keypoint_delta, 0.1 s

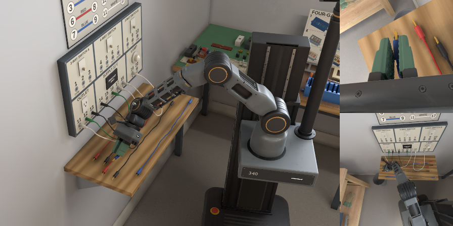R -168 1117 1181, -45 64 -62, -75 11 65, 11. Base. Camera 1213, 2 62 79, 100 -3 0

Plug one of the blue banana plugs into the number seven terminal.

R547476502501515516520516504 B500500500
